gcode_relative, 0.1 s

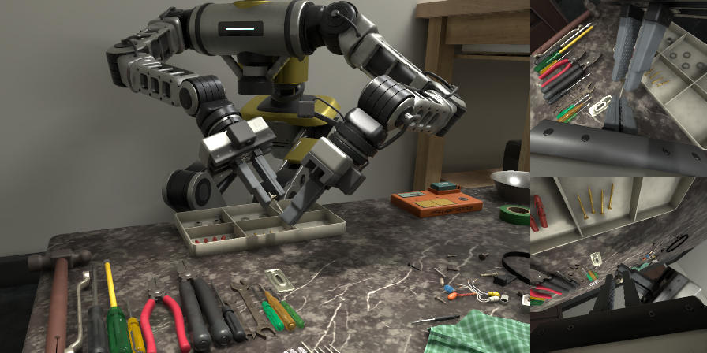R 499 264 519, 23 72 -66, -82 50 26, 15. L 507 303 496, 29 -54 -79, -94 -1 -34, 2. Camera 1112 553 739, -87 -42 -27, -44 90 0

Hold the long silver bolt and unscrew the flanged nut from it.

T1 G91 G1 X0.2 Y-0.3 Z0.1 A-3.5 B-8.9 C8.7 S0.3
T2 G91 G1 X0.0 Y0.0 Z0.0 A0.0 B0.0 C0.0 S0.0
